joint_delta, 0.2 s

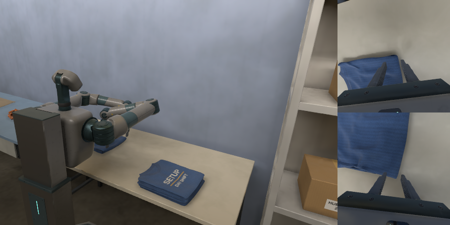R joints 97 12 -104 122 -95 69 115, 426 56 870, 2 14 -99, -7 -99 -14, 53. L joints 92 12 -100 79 -90 88 -116, 665 39 870, 2 15 -99, -7 -99 -15, 52. Torso joints 653. Base. Camera -797 -962 1664, 88 36 -32, 40 -92 5

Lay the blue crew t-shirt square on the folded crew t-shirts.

R483497487495478495503498 L485501496495491487496497 B500500500
